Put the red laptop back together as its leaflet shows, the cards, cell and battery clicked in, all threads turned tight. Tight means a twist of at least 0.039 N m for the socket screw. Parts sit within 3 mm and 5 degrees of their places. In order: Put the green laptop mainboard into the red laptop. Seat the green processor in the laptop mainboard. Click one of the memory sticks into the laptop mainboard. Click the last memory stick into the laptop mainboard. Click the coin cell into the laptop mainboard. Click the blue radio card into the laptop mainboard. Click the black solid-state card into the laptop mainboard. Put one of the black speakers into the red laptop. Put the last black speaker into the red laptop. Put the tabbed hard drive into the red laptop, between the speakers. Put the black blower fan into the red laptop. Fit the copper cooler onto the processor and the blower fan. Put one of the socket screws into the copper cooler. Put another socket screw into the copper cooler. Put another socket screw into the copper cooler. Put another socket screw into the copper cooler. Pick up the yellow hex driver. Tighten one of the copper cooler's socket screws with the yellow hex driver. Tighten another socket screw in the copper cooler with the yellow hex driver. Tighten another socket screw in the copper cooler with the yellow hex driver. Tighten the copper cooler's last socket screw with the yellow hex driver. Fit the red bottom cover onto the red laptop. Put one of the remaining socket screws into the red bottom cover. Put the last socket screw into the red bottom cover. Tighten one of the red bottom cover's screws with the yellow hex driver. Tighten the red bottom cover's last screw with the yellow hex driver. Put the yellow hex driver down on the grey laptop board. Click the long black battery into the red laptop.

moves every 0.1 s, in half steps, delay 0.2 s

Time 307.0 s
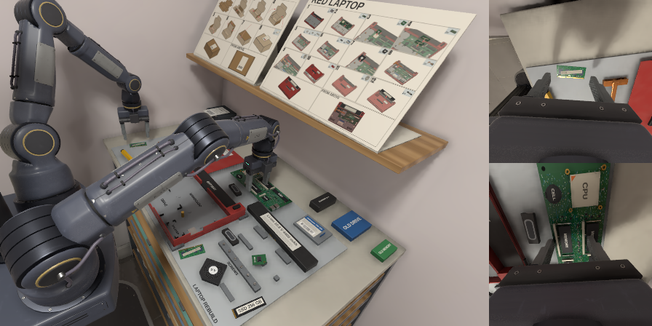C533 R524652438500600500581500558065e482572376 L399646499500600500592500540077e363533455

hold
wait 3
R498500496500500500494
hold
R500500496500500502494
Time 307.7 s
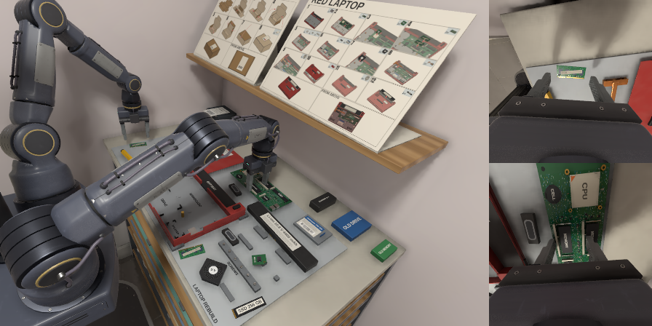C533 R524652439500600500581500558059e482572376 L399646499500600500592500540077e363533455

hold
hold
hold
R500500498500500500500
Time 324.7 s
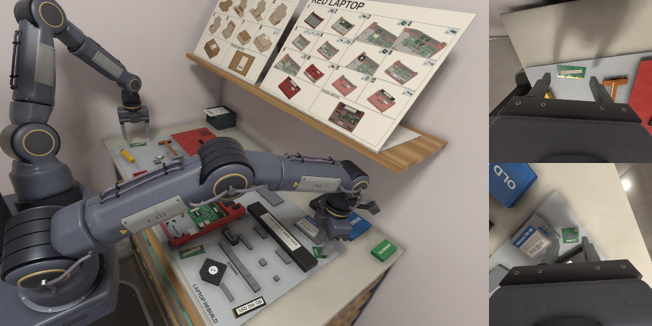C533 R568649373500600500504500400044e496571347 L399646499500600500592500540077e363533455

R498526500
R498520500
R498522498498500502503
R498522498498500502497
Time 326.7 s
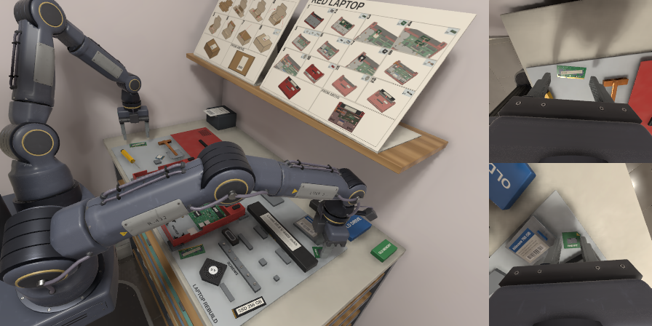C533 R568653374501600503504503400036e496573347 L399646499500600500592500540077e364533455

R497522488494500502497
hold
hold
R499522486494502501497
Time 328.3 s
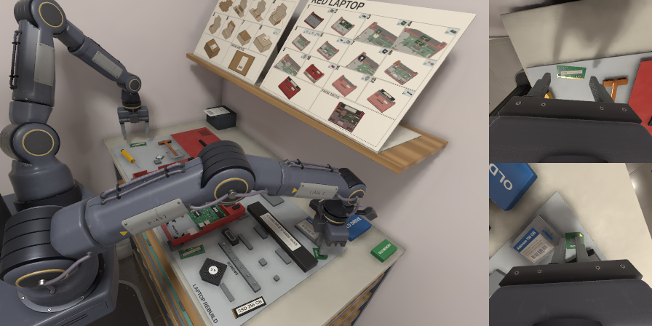C533 R568653374502600503504503400015e496572347 L399646499500600500592500540077e364533455

hold
R495522486494500502497
hold
R495522484494500502497
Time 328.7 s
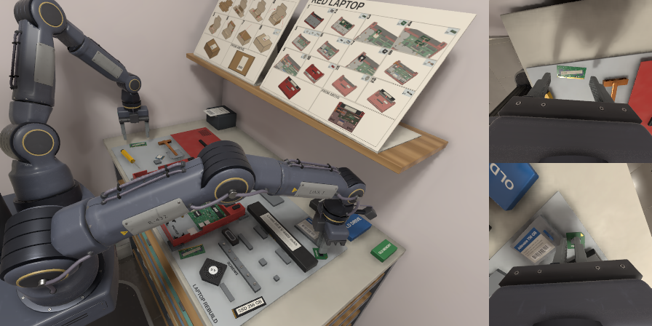C533 R568653375501600503504503400011e496573347 L399646499500600500592500540077e364533455

hold
R495522486496500502497
hold
R495522492
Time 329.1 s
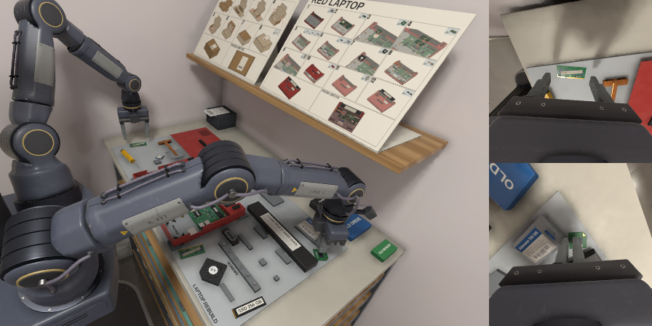C533 R568653373501600502504502400000e496572347 L399646499500600500592500540077e364533455

hold
R495524492496500502500
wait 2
R495524492496500502540
R495520492496500502540
R495502492498500502540
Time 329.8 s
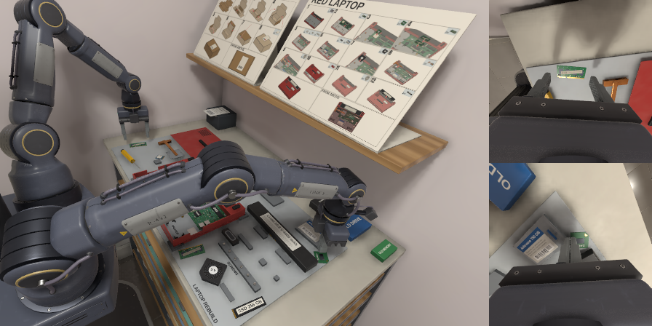C533 R568653373501600501504501400000e496573347 L399646499500600500592500540077e364533455

R495482492498500502540
R496466500500500500533
R498460500
R498474498
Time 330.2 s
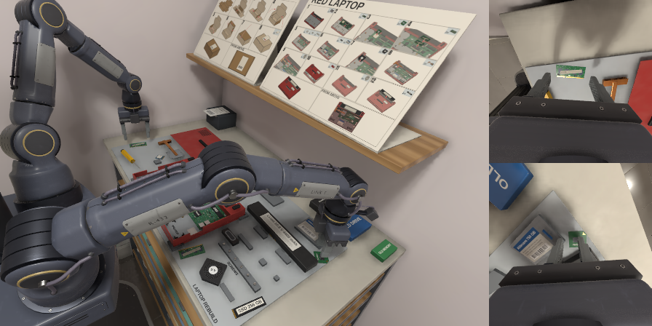C533 R568650373500600501504501400043e496571347 L400646499500600500592500540077e364533455

hold
hold
hold
hold
hold
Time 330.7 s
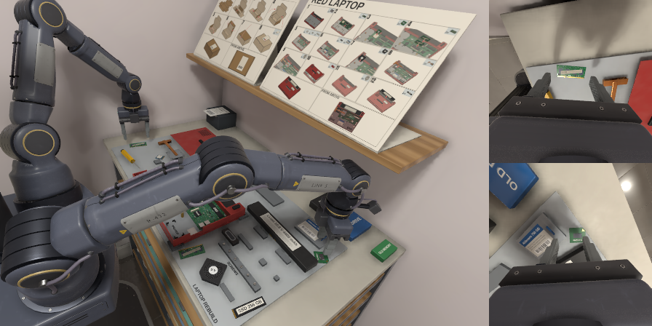C533 R568647373500600501504501400047e495570347 L399646499500600500592500540077e363533455

hold
R498500500
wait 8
R497488486500504500500
R496480474498506500500
R498492474498506500500
R499512484500504500500
R498516494
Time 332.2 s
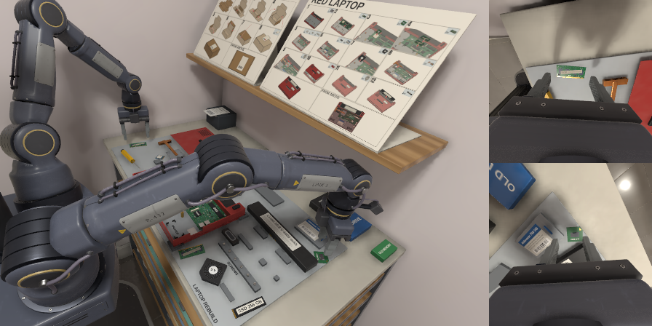C533 R567644370500600500501500400047e495568345 L399646499500600500592500540077e363533455

hold
hold
hold
hold
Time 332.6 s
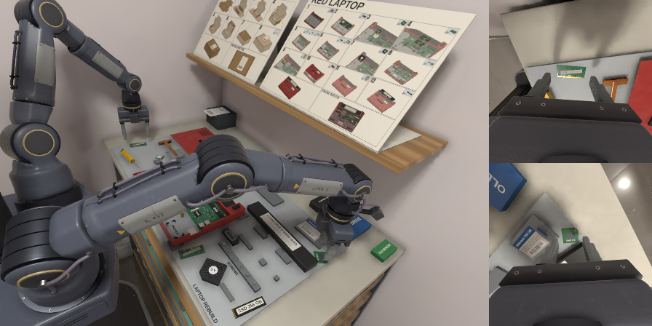C533 R567647369500600500500500400047e495568345 L399646499500600500592500540077e363533455

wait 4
R500512498
R500524498500500502500
R498532498
R498530498
R498528498
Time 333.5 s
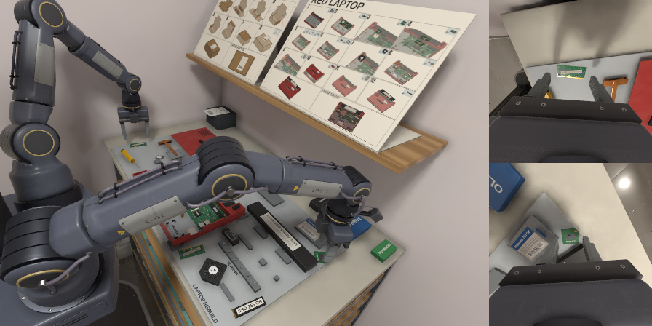C533 R568650369499600500500500400047e496570345 L399646499500600500592500540077e363533455

R498522498
hold
R498522498498500500497
hold
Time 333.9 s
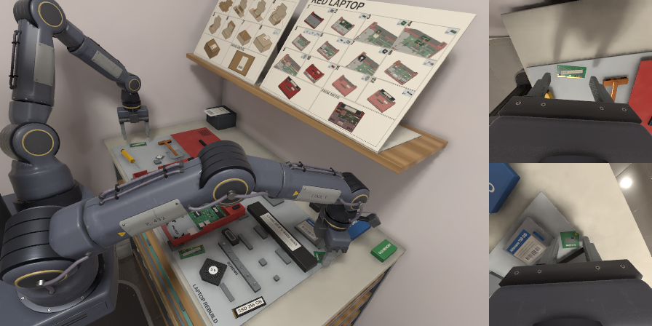C533 R567653369500600501500501400047e496571345 L399646499500600500592500540077e364533455

hold
R498522496496500502497
hold
R497522492494500501497
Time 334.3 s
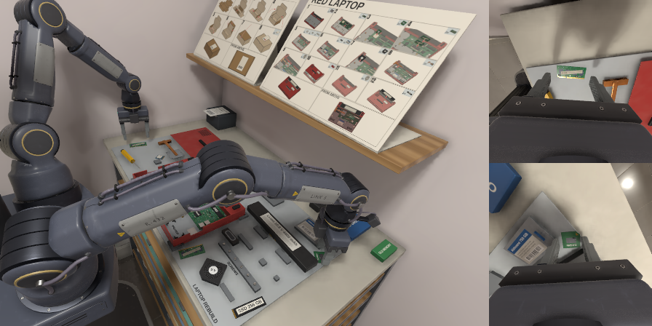C533 R567653369501600502500502400041e496571345 L399646499500600500592500540077e364533455

hold
R499522490494500502497
hold
R499522488496502500497
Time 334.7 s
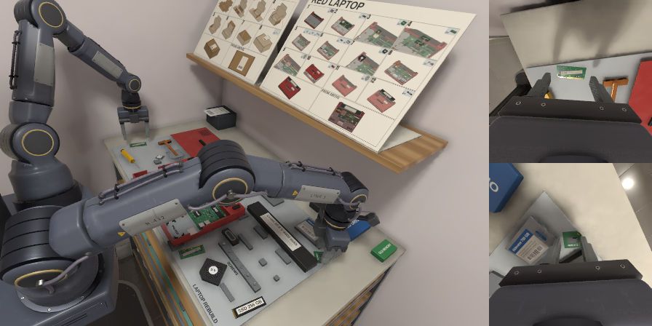C533 R567653370501600502501502400035e496571345 L399646499500600500592500540077e364533455

hold
R499522486494500501497
hold
R499522484492502503497
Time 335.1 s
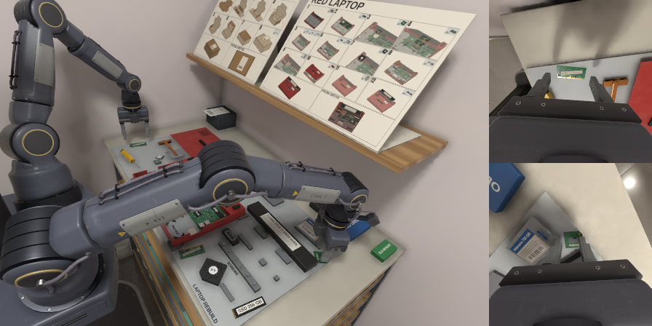C533 R567653370501600503500503400031e496571345 L399646499500600500592500540077e364533455

hold
R497522484494500501497
R499522484494500501500
R498522482494502501497
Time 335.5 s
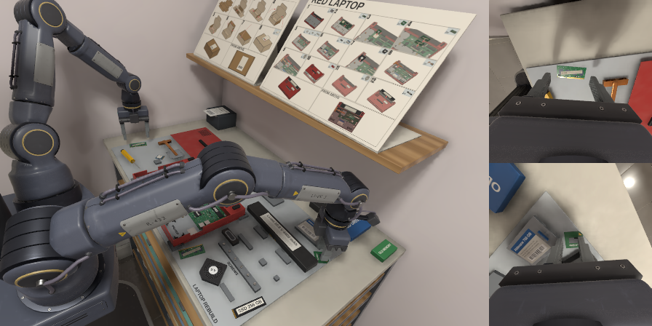C533 R568653371500600503500503400027e496571345 L399646499500600500592500540077e364533455

hold
R495522490494500502497
hold
R495522488494500502497
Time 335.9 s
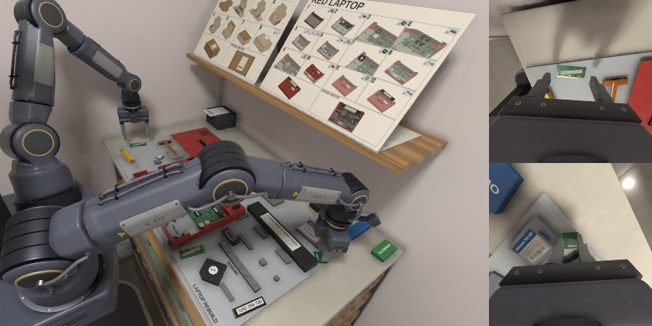C533 R568653370501600503500503400023e496571345 L399646499500600500592500540077e364533455

hold
R495522486494500502497
hold
R495522486494500502497
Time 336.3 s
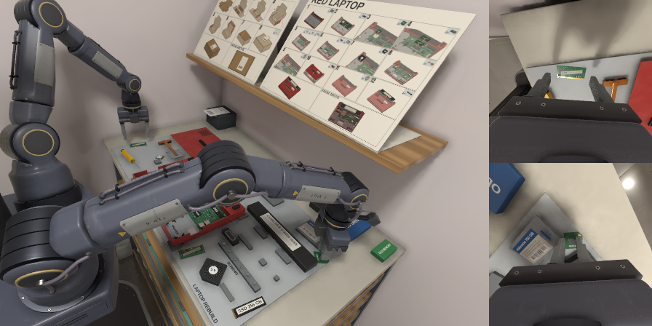C533 R568653370501600503500503400018e496571345 L399646499500600500592500540077e364533455

hold
R495522484494500502497
hold
R495522492496500502497
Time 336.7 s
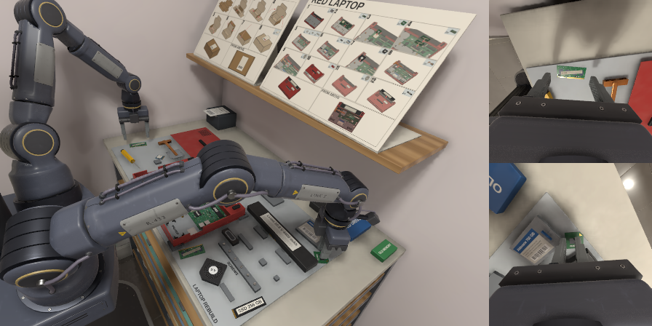C533 R568653370501600502501502400013e496571345 L399646499500600500592500540077e364533455

hold
R495522490496500502497
hold
R495524488496502502497
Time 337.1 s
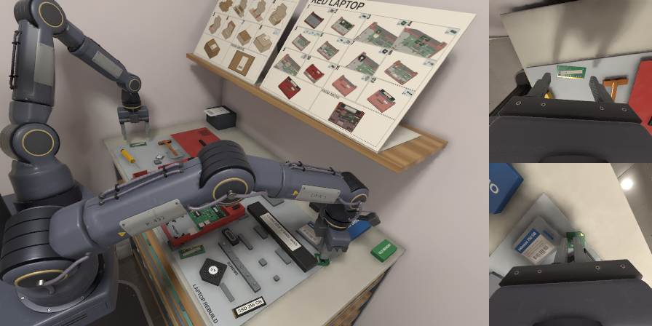C533 R568653370501600502501502400006e496571345 L399646499500600500592500540077e364533455

hold
R495524484
R495524484496500504500
hold
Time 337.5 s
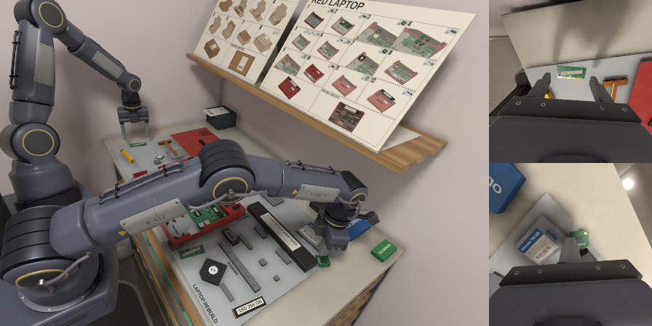C533 R568653370501600502500502400000e496571346 L399646499500600500592500540077e364533455

hold
hold
R495524484494500502540
R495520484494500502540
R495502484496500502540
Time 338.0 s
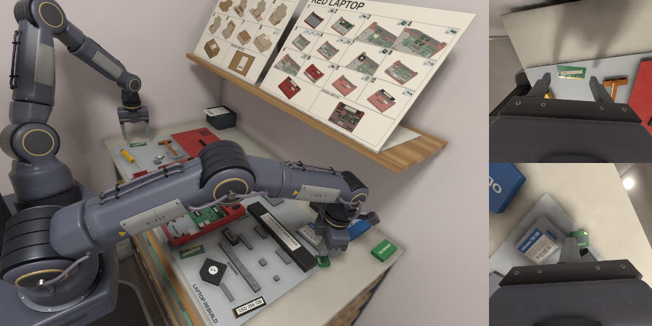C533 R568653370501600502500502400000e496571345 L399646499500600500592500540077e364533455

R495482484496500502540
R496466496498500502534
R498460500
R498478498
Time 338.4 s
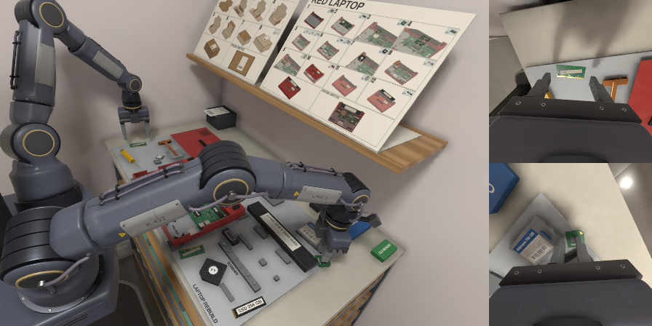C533 R568651368500600501500501400035e495570345 L400646499500600500592500539077e364533455

hold
hold
hold
hold
hold
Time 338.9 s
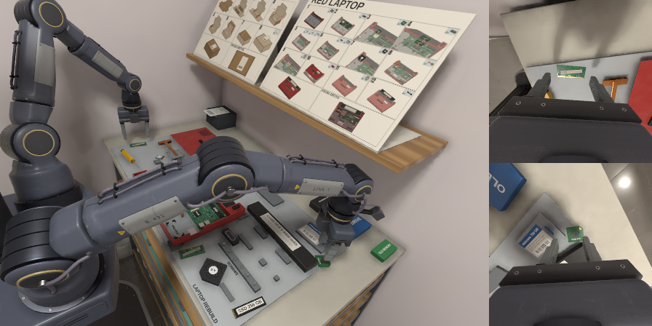C533 R567647369499600500500500400047e495569345 L399646499500600500592500540077e363533455

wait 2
R499508490500494498500
R500520482500490498500
R500528482500492498500
R499532488500496500500
R498528496500498500500
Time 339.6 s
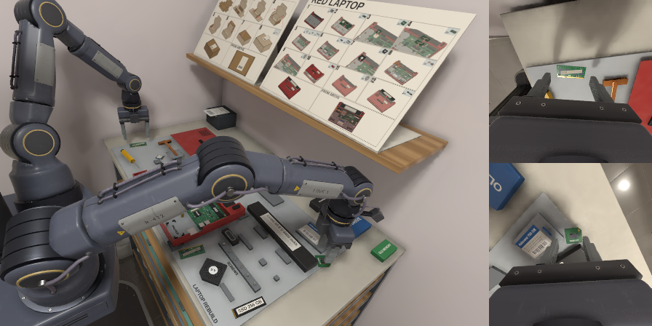C533 R568650366500600500505500400047e496569344 L399646499500600500592500540077e363533455

R498524498
R498522500
R498522500498500502497
hold
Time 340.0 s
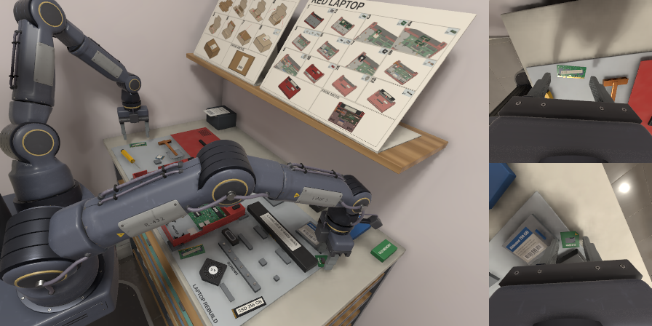C533 R568653366501600501506501400047e496570343 L399646499500600500592500540077e364533455

R498522498
hold
hold
R498522496496500500497
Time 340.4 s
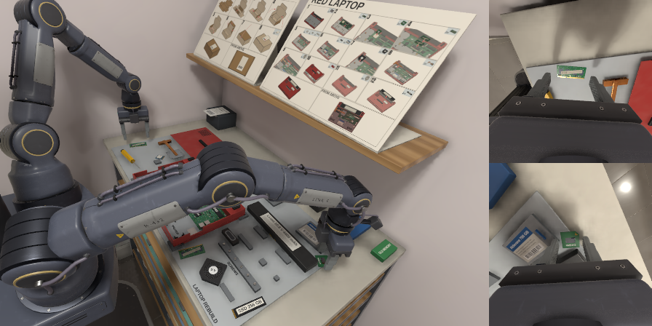C533 R568653366500600502506502400044e496570343 L399646499500600500592500540077e364533455

hold
R499522494496500500497
hold
R499522492494500501497
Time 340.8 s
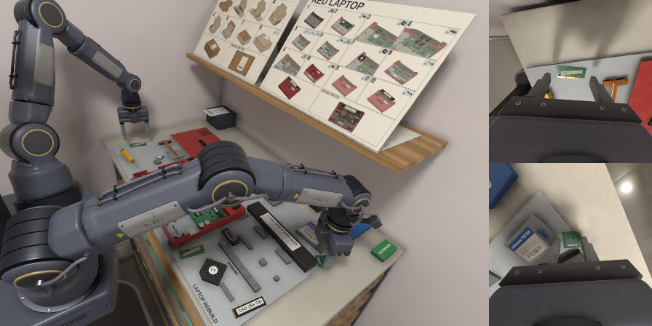C533 R568653367501600502506502400038e496570343 L399646499500600500592500540077e364533455

hold
R499522488494500501497
hold
R499522486496502500497
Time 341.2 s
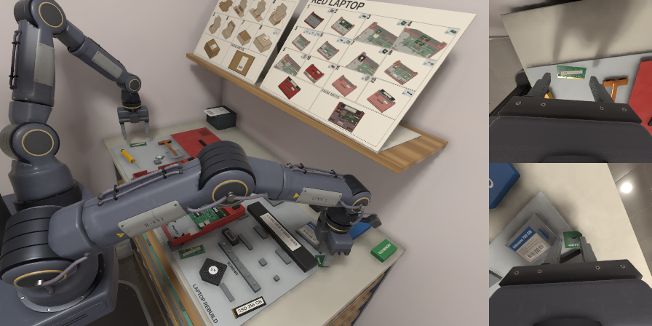C533 R568653367501600502507502400033e496571344 L399646499500600500592500540077e364533455

hold
R499522484494500501497
hold
R497522488494500501497
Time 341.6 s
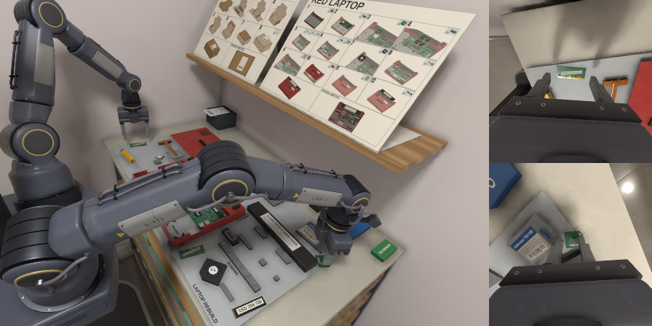C533 R568653367501600503506502400029e496570343 L399646499500600500592500540077e364533455

R497522488
R497522486494502502497
hold
R497522484494500502497
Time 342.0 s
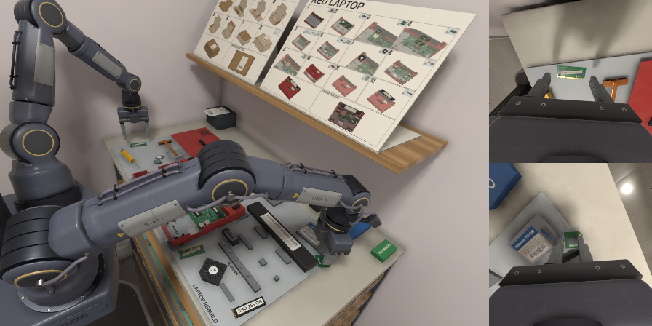C533 R568653367501600503507503400025e496570343 L399646499500600500592500540077e364533455

R497522484494500501500
R497522484494500501497
hold
R496522494496500502497
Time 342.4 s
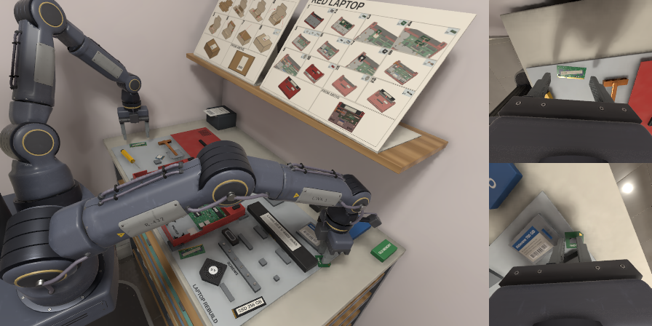C533 R568653367501600502506502400020e496570343 L399646499500600500592500540077e364533455

hold
R497522490494500502497
hold
R497522490496500502497
